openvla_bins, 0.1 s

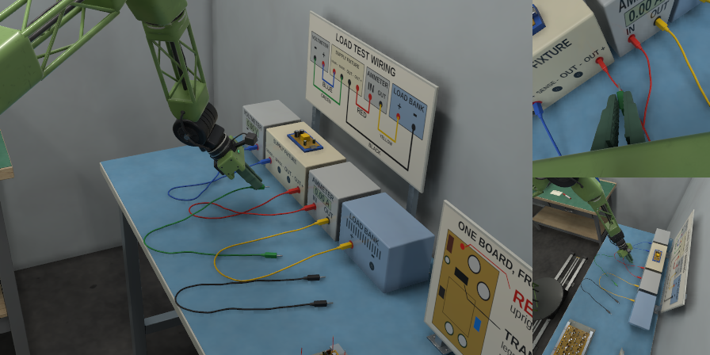R -14 22 1839, 64 64 42, 6 51 -86, 10. Base. Camera 1015, 2 -87 -50

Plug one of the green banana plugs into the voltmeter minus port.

123 117 143 130 122 125 0 128 128 128
